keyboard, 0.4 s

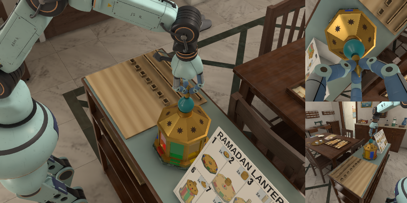R 102 739 729, 8 99 8, 78 -12 62, 7, tips 0 -8 145, 11 7 147, -11 7 147. Base. Camera 1052, -1 74 67, 100 1 0

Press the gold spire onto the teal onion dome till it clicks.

> f6 z17 middle 1 1 -1
